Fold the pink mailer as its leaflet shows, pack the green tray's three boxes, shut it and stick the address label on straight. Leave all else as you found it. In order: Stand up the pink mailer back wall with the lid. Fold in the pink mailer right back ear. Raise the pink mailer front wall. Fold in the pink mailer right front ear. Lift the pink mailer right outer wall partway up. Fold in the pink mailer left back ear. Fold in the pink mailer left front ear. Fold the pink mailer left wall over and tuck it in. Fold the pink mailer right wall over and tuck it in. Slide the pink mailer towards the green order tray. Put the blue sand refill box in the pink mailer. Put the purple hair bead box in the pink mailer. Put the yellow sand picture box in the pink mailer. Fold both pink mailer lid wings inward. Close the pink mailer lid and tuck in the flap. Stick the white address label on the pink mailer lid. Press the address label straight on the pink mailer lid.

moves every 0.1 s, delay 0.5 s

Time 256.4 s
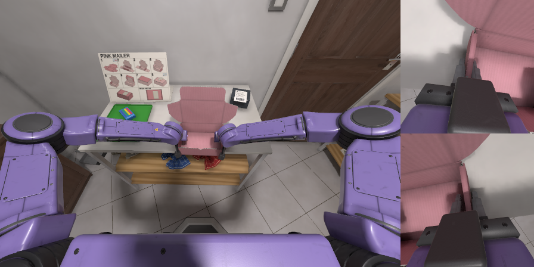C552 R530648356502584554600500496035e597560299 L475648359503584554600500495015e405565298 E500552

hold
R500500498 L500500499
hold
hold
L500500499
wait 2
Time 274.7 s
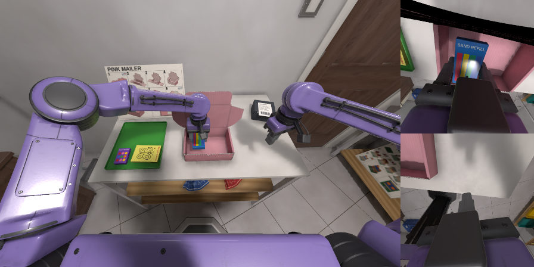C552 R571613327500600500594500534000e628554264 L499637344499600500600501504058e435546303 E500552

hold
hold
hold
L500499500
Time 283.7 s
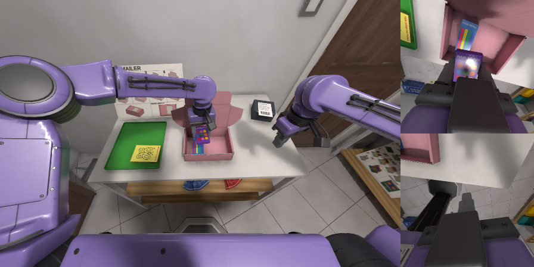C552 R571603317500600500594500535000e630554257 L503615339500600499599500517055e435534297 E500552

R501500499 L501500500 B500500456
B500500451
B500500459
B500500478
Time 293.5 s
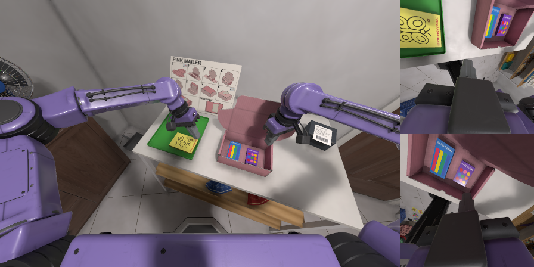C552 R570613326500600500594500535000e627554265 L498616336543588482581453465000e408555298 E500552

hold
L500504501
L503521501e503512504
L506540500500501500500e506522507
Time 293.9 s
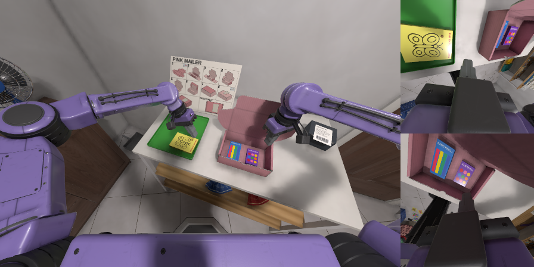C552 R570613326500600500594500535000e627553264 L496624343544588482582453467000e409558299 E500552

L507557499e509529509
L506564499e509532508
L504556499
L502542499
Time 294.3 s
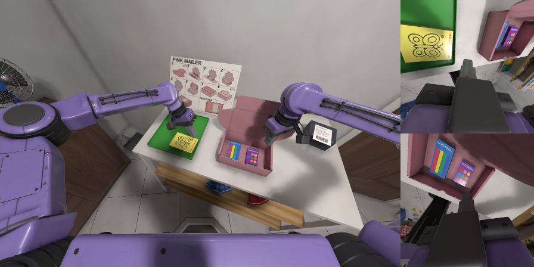C552 R570613326500600500594500535000e627554264 L496624343544588482582453467000e409559300 E500552

L501524500
L500512500
L498505501
L495503502
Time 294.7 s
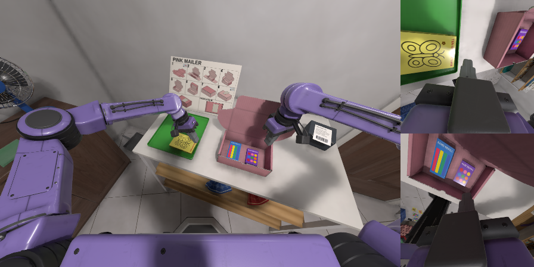C552 R570613326500600500594500535000e627554265 L497638343543588482582453466000e411566302 E500552

L489503505
L482504507
L477503509
L476502509
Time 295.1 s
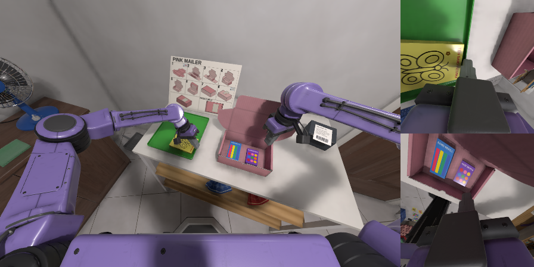C552 R570613326500600500594500535000e627553265 L498648343544588482582453466000e413571303 E500552

L481502507
hold
hold
hold
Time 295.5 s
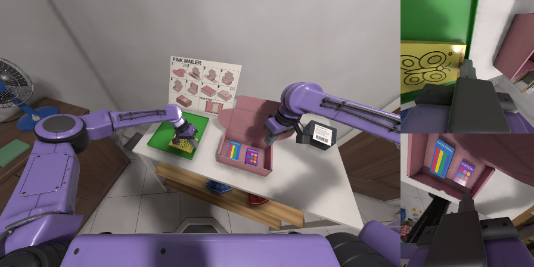C552 R570613326500600500594500535000e627553265 L496648344544588482581453466000e412571303 E500552

L498501501
hold
R495500501500501500500 L499500501
R474504507500507501500 L503497499
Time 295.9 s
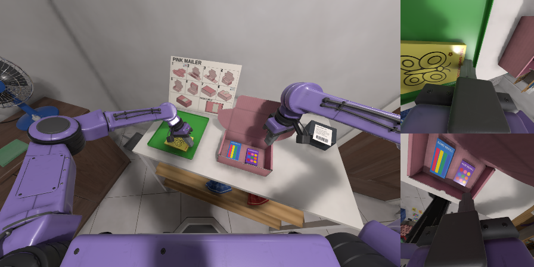C552 R570613326500600500594500535000e627553265 L490649346544588482581453466000e409571302 E500552

R449508513500514503500 L506490498
R428511519500520504500e460474549 L508467497e498486498
R417513521500522505500e450476554 L502447499501500501500e494475496
R413513521500523505500e444480554 L479445509503500506500e489471491
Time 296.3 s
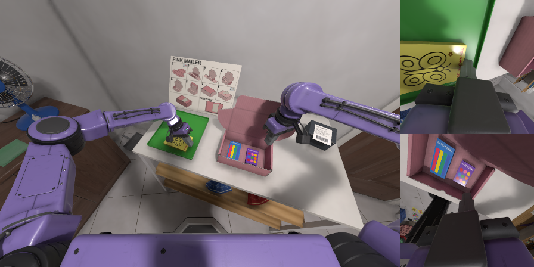C552 R570613326500600500594500535000e627553265 L490649347544588482582453466000e409571302 E500552

R412514521501523505500e439485551 L452457520505500512500e486471489
R411514521501524506500e435489547 L430470529506500516500e485475488
R411514522501524506500e432494543 L417478534507500519500e485479487
R410514523501524506500e429498538 L412481536508500520500e487482488
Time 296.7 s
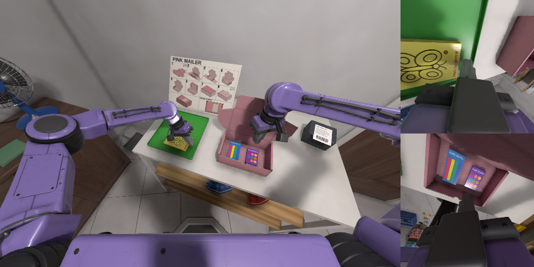C552 R556615329498600500598502522000e621548272 L491644346543588482582453466000e409570301 E500552

R411513522501524506500e427502533 L416482534508500520500e490485490
R411513522501524506500e423507528 L437486525506500515500
R416513521501523506500e427510521 L462491515
R437509515501517505500e445509513 L483497506501500505500
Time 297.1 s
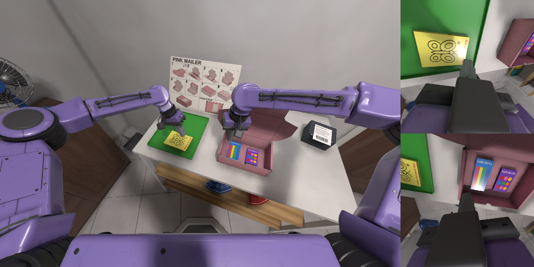C552 R530619336494600501600506498000e603543289 L478631352533593487586464464000e406561299 E500552

R462505509e468505506
Re487502502
R495500501501502501500
hold
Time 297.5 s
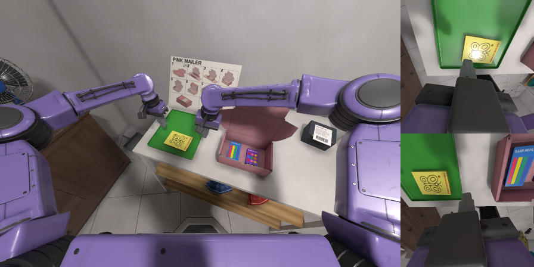C552 R504623343490599503596511473000e581543300 L455626361516599494591483462000e402557295 E500552

hold
hold
R500517501 L501517501
R501533501e497517507 L502534501500501500500
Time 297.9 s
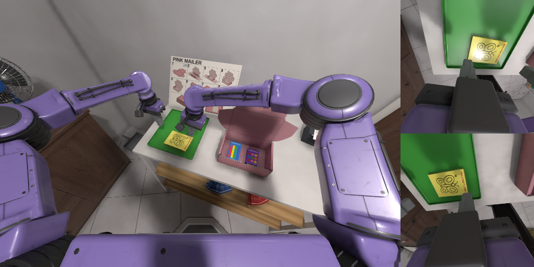C552 R491625346487599505592514462000e567545303 L452625362513599495592486462000e402556295 E500552

R501549501e495525510 L503549501
R500554502e494528510 L503554501
R499551501 L503551500
R499543501 L502544499
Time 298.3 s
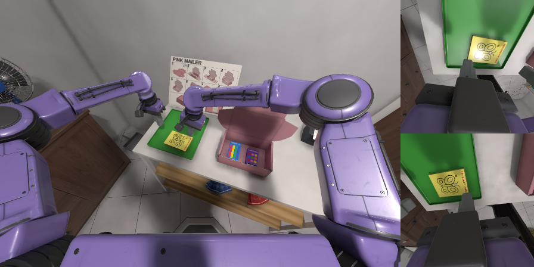C552 R491625346487599505591514462000e567544303 L452625362513599495592486462000e402556295 E500552

R499532500 L502532499
R499522500 L502522499
R498513501 L503513499
R497506502 L503507498
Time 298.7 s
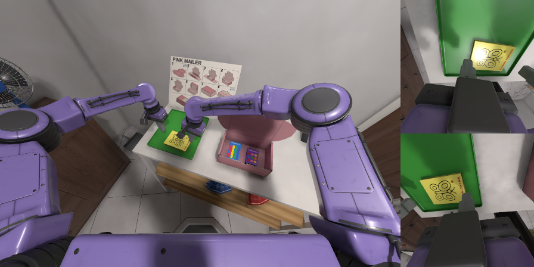C552 R491639346487599505591514462000e565550305 L453639362513599494591486462000e403561297 E500552

R495502502 L504502498
R495501501 L505500497
R496500501
hold
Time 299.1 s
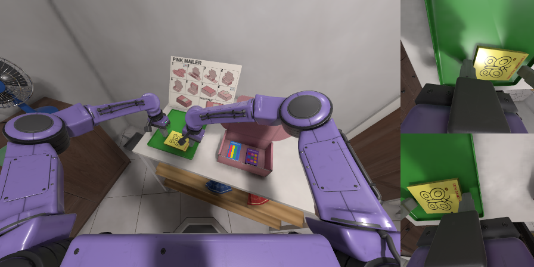C552 R490649347487599505591514462000e563556307 L454649362513599494591486462000e405566299 E500552

hold
hold
R499478500e505490498 L502478499e496492497
R499456500e509479495 L502456499e495482494
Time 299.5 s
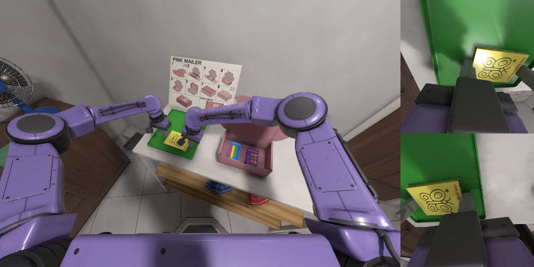C552 R489650347487599505591514462000e561557307 L455650362513599494591486462000e405566299 E500552

R501436500e514469491 L504436499e493473491
R505429497e517465488 L508429496e496469491
R518433493500499501500e528465486 L520433490500498499500e501469492
R532442489500497501500e540468483 L533442484500497499500e506470495
R548457485500495501500e553474481 L549457477499495499500e513473499
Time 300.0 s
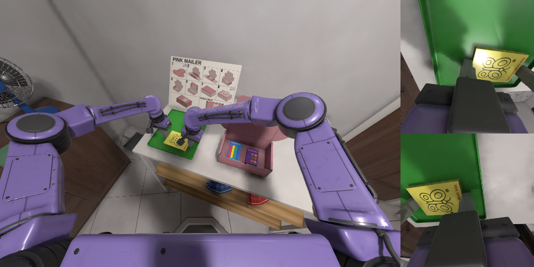C552 R489650347488599505591513462000e561557307 L455650361512599495591487462000e405566299 E500552

R560470481500493501500e561481478 L560470472499494499500e519477502
R566480478500493501500e565488475 L566480469499493499500e525480505
R569486477499493500500e566494471 L569486467500493499500e529481506
R569488477499493500500e566499468 L569488467500493499500e532482507
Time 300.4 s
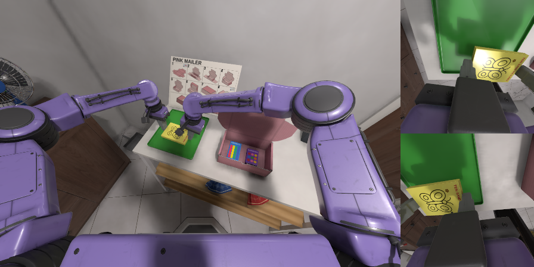C552 R492628346488599506592513462000e569545303 L458628361512599495592487463000e404555296 E500552

R569489477499493500500e564503464 L569489467500493499500e536483507
R569489477500492500500e563507460 L569489467500493499500e539483506
R569489476500492500500e560512456 L570489467499493499500e543484505
R569490476500493500500e557517453 L570489467499493499500e545485504
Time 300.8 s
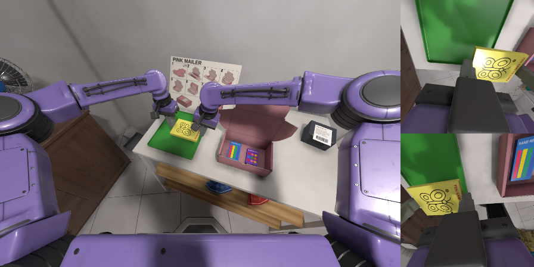C552 R507619342487599505593514467000e583540298 L472619354513599496594487468000e408549296 E500552

R565490477499493500500e551520452 L567489468500493499500e545487502
R548493483 L550492476e534491501
L530495485e520495500
R510498495
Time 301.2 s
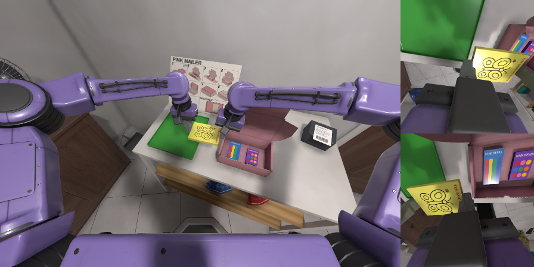C552 R528616335487599504596514474000e603540288 L492616345513599497596487475000e419544298 E500552

hold
hold
hold
hold
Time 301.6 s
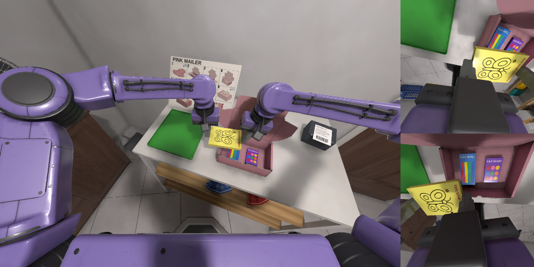C552 R548613329486599503597514482000e619545274 L511613335512599498598488482000e432539299 E500552

hold
B500500499
B500500496
B500500493
